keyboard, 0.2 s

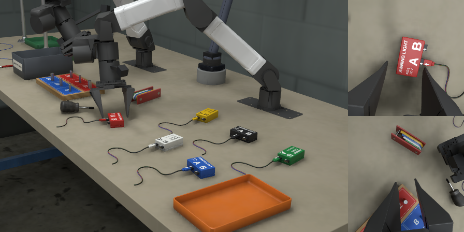R -211 352 1452, 54 80 -24, 0 -28 -96, 31. L -148 454 1218, 9 96 -26, -97 3 -25, 63. Camera 472, 1 35 94, 100 -2 0

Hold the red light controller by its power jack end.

L> x4
